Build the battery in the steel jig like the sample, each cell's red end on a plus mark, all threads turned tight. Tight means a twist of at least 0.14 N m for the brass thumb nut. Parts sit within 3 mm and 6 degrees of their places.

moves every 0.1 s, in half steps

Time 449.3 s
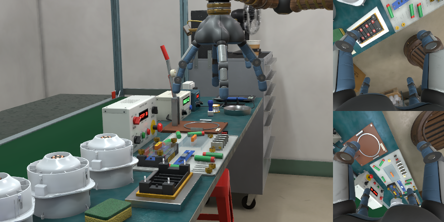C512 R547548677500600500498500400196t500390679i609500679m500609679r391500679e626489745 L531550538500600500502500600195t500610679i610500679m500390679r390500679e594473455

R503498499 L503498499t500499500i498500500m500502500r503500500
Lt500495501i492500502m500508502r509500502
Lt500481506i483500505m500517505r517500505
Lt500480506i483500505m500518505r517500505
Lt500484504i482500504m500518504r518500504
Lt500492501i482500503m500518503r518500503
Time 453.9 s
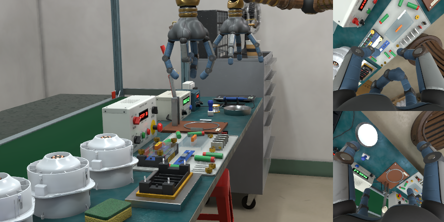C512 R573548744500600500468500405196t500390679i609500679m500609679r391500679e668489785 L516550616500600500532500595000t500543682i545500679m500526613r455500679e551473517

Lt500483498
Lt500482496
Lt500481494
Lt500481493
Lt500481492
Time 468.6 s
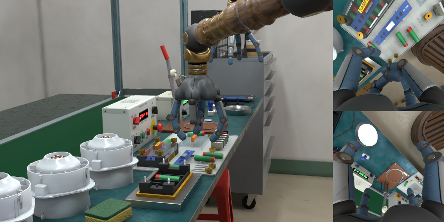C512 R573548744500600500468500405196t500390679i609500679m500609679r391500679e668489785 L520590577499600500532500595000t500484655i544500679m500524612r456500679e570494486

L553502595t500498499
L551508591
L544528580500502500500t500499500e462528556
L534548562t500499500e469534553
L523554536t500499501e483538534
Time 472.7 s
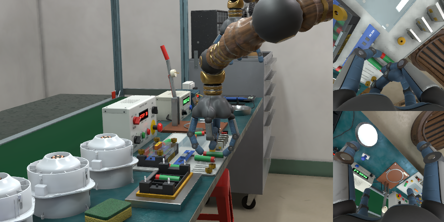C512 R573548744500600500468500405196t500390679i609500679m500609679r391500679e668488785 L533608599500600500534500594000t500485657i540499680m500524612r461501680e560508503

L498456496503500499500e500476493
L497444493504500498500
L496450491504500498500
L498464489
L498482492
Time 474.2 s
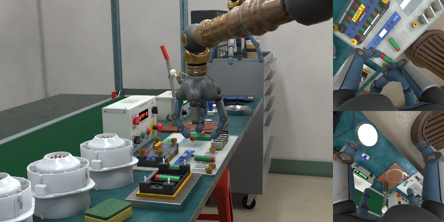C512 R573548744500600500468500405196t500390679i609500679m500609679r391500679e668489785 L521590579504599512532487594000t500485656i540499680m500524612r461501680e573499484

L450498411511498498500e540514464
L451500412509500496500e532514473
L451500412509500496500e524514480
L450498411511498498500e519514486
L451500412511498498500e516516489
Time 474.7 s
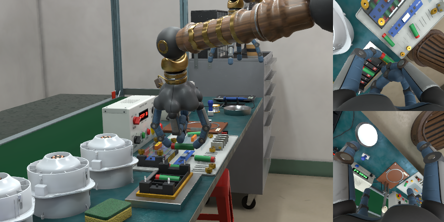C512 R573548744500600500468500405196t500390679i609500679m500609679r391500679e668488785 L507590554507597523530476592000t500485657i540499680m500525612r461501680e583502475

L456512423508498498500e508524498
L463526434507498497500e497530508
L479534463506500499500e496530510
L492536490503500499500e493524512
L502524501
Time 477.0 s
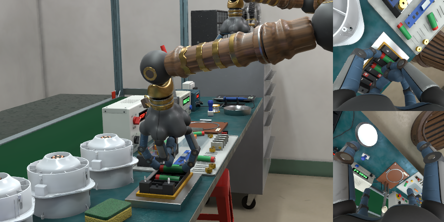C512 R572548744500600500468500405196t500390679i609500679m500609679r391500679e668488785 L498602541509595530530469590000t500485657i540499680m500524612r461501680e584512476

L503504502
hold
Li497501499r503499498
Lt500498499i495502499r505498498
Li494503498r508498497
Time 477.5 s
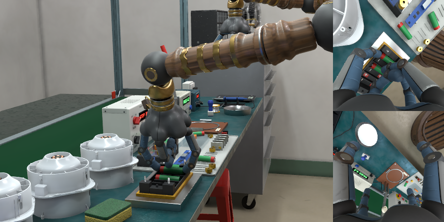C512 R573548744500600500468500405196t500390679i609500679m500609679r391500679e668488785 L498603541509595529530469590000t500485656i540499679m500524612r459500680e584512476

Lt500499500i499502498r503498497
Lt500499501i501500499r501499498
Lt500499500i502498499r498501499
Lt500496496i503496500r496503501
Lt500496494i503495501r494504502
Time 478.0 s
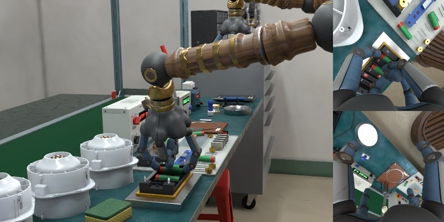C512 R573548744500600500468500405196t500390679i609500679m500609679r391500679e668488785 L498603541509595529530469590000t500486659i542500678m500524612r458500678e584513476

Li503494502r493504503
Lr495502503
Li499501501r497499503
Lt500498500i498504500r500497501
Li498506499r503497499
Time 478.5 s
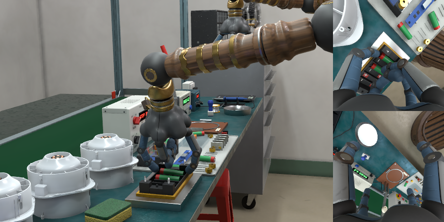C512 R573548744500600500468500405196t500390679i609500679m500609679r391500679e668488785 L498603541509595529530469590000t500485656i544496680m500525612r452502682e584513476

Lt500499501i498506498r503498498
Lt500499501i500502499
Li500499500
L503498499i500497500r501500499
L508498495i500498500
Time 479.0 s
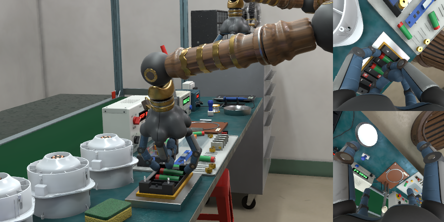C512 R573548744500600500468500405196t500390679i609500679m500609679r391500679e668488785 L498603541509595529530469590000t500487661i543500679m500524612r455500680e584513476

L513498494t500496494
L512498496t500496495
Lt500496494i493500498
L503496499t500497496i488500497
L499492502i485500495
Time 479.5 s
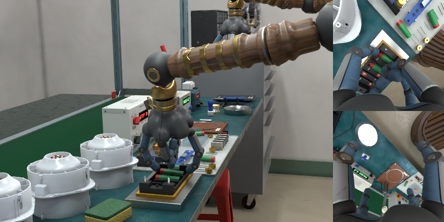C512 R573548744500600500468500405196t500390679i609500679m500609679r391500679e668488785 L500603540509595530531469590000t500485655i548500680m500524612r456500679e586513475

Li484500495
Lt500498499i484500494
Lt500499500
Lt500499501i485500495
Lt500499501
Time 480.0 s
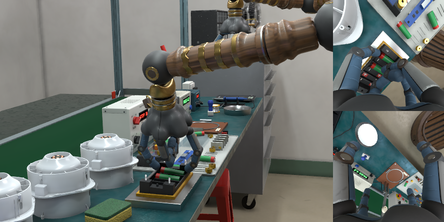C512 R572548744500600500468500405196t500390679i609500679m500609679r391500679e668488785 L499602541509595530531469590000t500485656i544499679m500525612r456500679e585512475

L509502496t500499501
L513504494
hold
L511500498i484499495
L506496499t500496494i484498495
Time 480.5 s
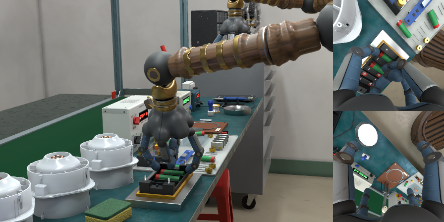C512 R572548744500600500468500405196t500390679i609500679m500609679r391500679e668488785 L500603540508595530531469590000t500487660i548500681m500524612r456500679e586513475

L503494499i484498495
L503494499t500496494i484497495
Li484496495
hold
Lt500498499i484496495
hold
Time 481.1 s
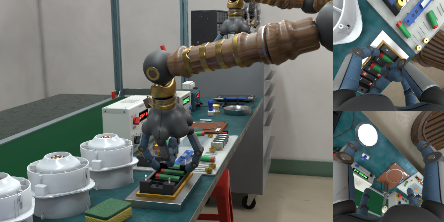C512 R572548744500600500468500405196t500390679i609500679m500609679r391500679e668488785 L499602540509595530531469590000t500484655i546499680m500525612r456500679e586512475

L509502496t500498500e496496502
L512506496t500499500
L512504496t500499501i484499495
L509500496t500499501i484500495
L506496499i484501495
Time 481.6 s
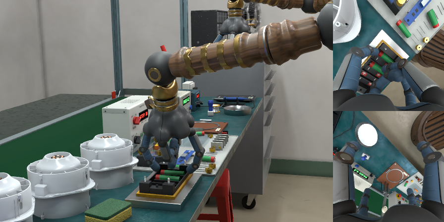C512 R572548744500600500468500405196t500390679i609500679m500609679r391500679e668488785 L500603540508595530531469590000t500486659i549498681m500525612r456500679e586512474

L500492500i484502495
Li484503495
Li484503495
Lt500496494i484502495
Li484501495
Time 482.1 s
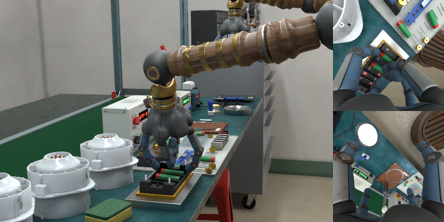C512 R572548744500600500468500405196t500390679i609500679m500609679r391500679e668488785 L499602540509595530530469590000t500486658i546500681m500524612r456500679e586512475

Li484500495
L510502499t500497497i484499495
L514506500i484499495
L515504498t500498499i484499495
L511500498t500499500i484500495
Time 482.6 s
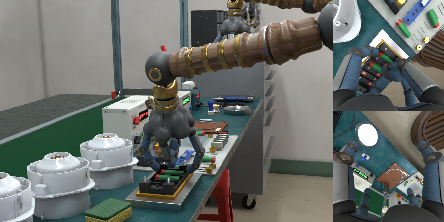C512 R572548744500600500468500405196t500390679i609500679m500609679r391500679e668488785 L500603540508595530531469590000t500485656i549499682m500524612r456500679e587512474

L504496500t500499500i484501495
L499494502t500499500i484502495
L500494500t500499500i484502495
Li484503495
Lt500496496i484502495
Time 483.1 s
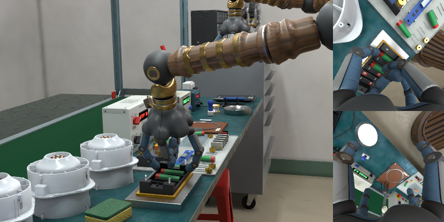C512 R572548744500600500468500405196t500390679i609500679m500609679r391500679e668488785 L500602540509595530530469590000t500487659i547500681m500524612r456500679e586512475

Lt500496494i484501495
L506496502t500496495
L504488500i484500495
L506474499t500498499i484499495
L506456506501502498500e489478502
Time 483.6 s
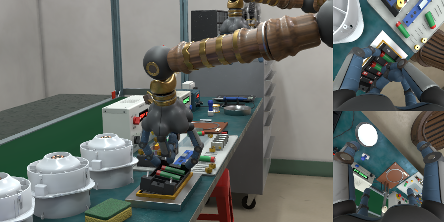C512 R572548744500600500468500405196t500390679i609500679m500609679r391500679e668488785 L500598540509595530531469590000t500485656i543500680m500525612r456500679e586511474

L505444522t500499500i485498495e485470505
L506456554501502498500t500499500i489499495e473478516
L507478578502502497500t500499501i504500500e467494526
L510502589502502497500i511501503r499500500e465510532
L511518587503502499500t500496496i512502504e466520535
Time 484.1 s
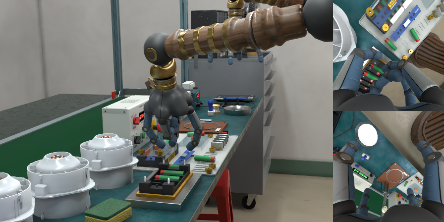C512 R572548744500600500468500405196t500390679i609500679m500609679r391500679e668488785 L501592558511594531532467589000t500487660i538499677m500524612r456500679e580507478

L511536569503502499500i508501502e473528532
L509546546503502499500t500496495i505501501
L506544528
L506536513t500498498
L504520505t500498499
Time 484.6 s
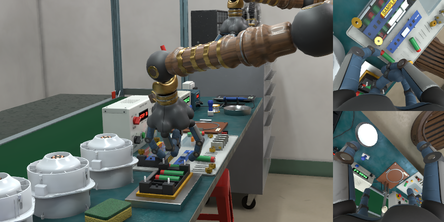C512 R572548744500600500468500405196t500390679i609500679m500609679r391500679e668488785 L503603568512594532532466588000t500485656i544500679m500524612r455500679e576514484

L503508502t500499500
L503500499500500500500t500499501
Lt500499501
hold
L500498500
L502500501
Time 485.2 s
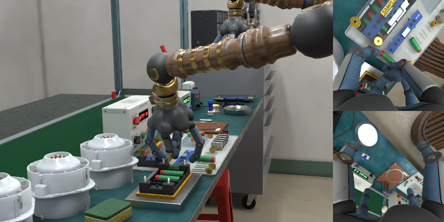C512 R573548744500600500468500405196t500390679i609500679m500609679r391500679e668488785 L503604568512594532532466588000t500487661i545500679m500524612r455500679e576515484

L503508502t500496495
L502518504
L502522504t500496495
L502520504500498500500t500497496e494508510
L503512502
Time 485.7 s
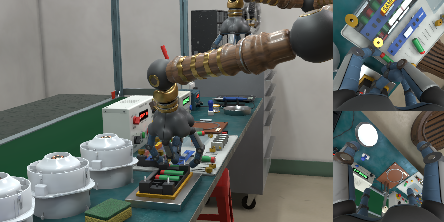C512 R573548744500600500468500405196t500390679i609500679m500609679r391500679e668488785 L503608569512594532532466588000t500485657i545500679m500524612r455500679e576518485

L504506500t500498498
Lt500498499
Lt500499500
L500498500t500499501
Lt500499501
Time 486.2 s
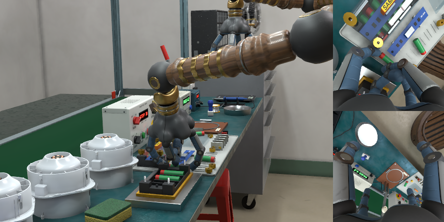C512 R573548744500600500468500405196t500390679i609500679m500609679r391500679e668488785 L503610569512594532531466589000t500486659i545500679m500525612r455500679e576518485

hold
hold
Li493500500r507500499
Lt500496495
Lr506500500
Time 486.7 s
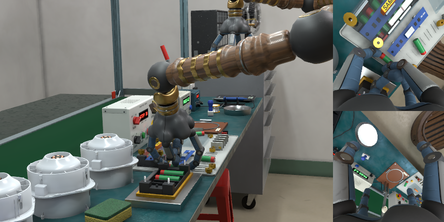C512 R573548744500600500468500405196t500390679i609500679m500609679r391500679e668488785 L503610569512594532531466589000t500487660i541500679m500524612r459500679e576518485

Lt500496495i494500500r506500500
Lt500497496i491500498r509500499
Li488499497r512500497
Lt500498498i486499495r514500496
Lt500498499i484499494r515500494
Lt500499500
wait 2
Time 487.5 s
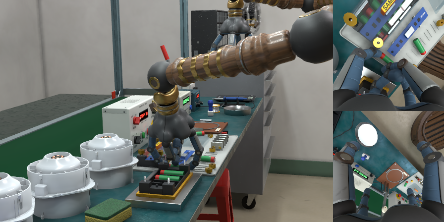C512 R573548744500600500468500405196t500390679i609500679m500609679r391500679e668488785 L503610569512594532531466589000t500485657i540500680m500525612r460500680e576518485

hold
hold
L503500499
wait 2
L501490498
L500476496
L498456489497500501500
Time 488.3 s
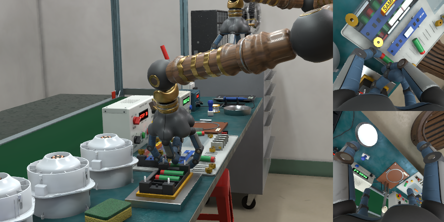C512 R572548744500600500468500405196t500390679i609500679m500609679r391500679e668488785 L503609569512594532531466589000t500485657i540499680m500525612r461500680e576517485

L498442485496500502500
L497448486496500502500e494462494
L499466487494500501500
L498482492
hold
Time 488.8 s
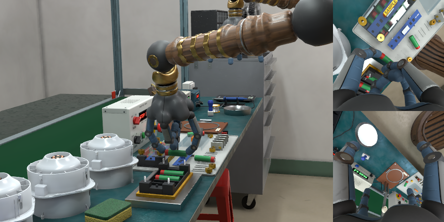C512 R573548744500600500468500405196t500390679i609500679m500609679r391500679e668488785 L502597565511595528532470590000t500486658i540499680m500524612r461500680e576509482

hold
hold
L501488491497500501500
L498476480494500501500
L493464455491498504500
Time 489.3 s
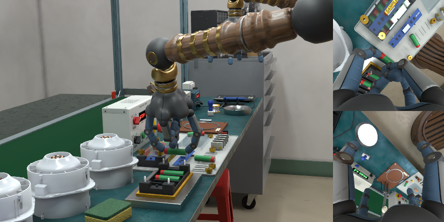C512 R573548744500600500468500405196t500390679i609500679m500609679r391500679e668488785 L501595562510596526532472590000t500485657i540499680m500525612r461500680e576507482

L487462430487498506500
L482474413485498505500e507460485
L480490405482498505500
L479496402482498505500
L481500403482500505500e508482491
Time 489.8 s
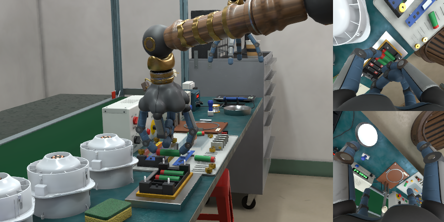C512 R573548744500600500468500405196t500390679i609500679m500609679r391500679e668488785 L497590541505599514531485594000t500486658i540499680m500524612r461500680e580498476

L482512408482500505500e502488497
L486522425485498505500e500498500
L493534455488498504500e494510506
L497538482492500505500e493516507
L501524498496500502500
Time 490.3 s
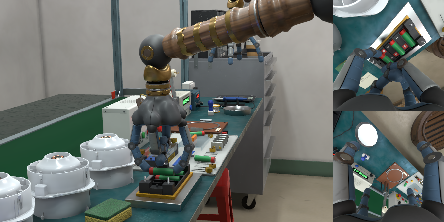C512 R573548744500600500468500405196t500390679i609500679m500609679r391500679e668488785 L492596521502600501531498595000t500485657i540499680m500524612r461500680e582498475

L502508501
hold
hold
hold
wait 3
L503496502
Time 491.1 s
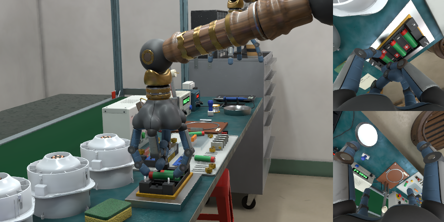C512 R572548744500600500468500405196t500390679i609500679m500609679r391500679e668488785 L492599521501600500530500595000t500485657i540499680m500524612r461500680e582499476

hold
L502496501
hold
hold
L502504501500502500500
